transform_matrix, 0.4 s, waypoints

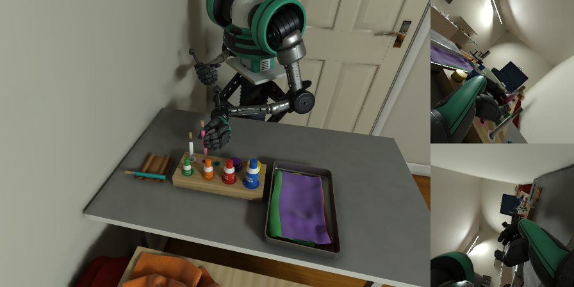R 216 53 195, -39 78 48, 85 51 -14, 18, tips 15 30 125, 21 63 125, 4 63 125, -13 63 121, -28 66 110. L 417 392 125, 93 38 0, 37 -91 -17, 8, tips 15 -35 124, 21 -59 125, 4 -57 125, -13 -55 122, -27 -55 109. Base. Camera 685 1017 630, -35 -71 -61, -90 43 1
right matrix: 0.354 0.848 -0.394 0.216 -0.354 0.511 0.783 0.053 0.866 -0.138 0.481 0.195; gripper: 0.018; thumb: 0.015 0.030 0.125; index: 0.021 0.063 0.125; middle: 0.004 0.063 0.125; ring: -0.013 0.063 0.121; little: -0.028 0.066 0.110
left matrix: 0.060 0.374 0.925 0.417 -0.158 -0.912 0.379 0.392 0.986 -0.169 0.005 0.125; gripper: 0.008; thumb: 0.015 -0.035 0.124; index: 0.021 -0.059 0.125; middle: 0.004 -0.057 0.125; ring: -0.013 -0.055 0.122; little: -0.027 -0.055 0.109
base: 0.000 0.000 0.000

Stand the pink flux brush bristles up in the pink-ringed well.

right index: 0.021 0.064 0.125; little: -0.028 0.065 0.109
left matrix: 0.029 0.395 0.918 0.428 -0.148 -0.907 0.395 0.408 0.989 -0.147 0.032 0.113; gripper: 0.000; thumb: 0.014 -0.047 0.120; index: 0.021 -0.050 0.123; middle: 0.005 -0.054 0.124; ring: -0.012 -0.053 0.120; little: -0.028 -0.055 0.109
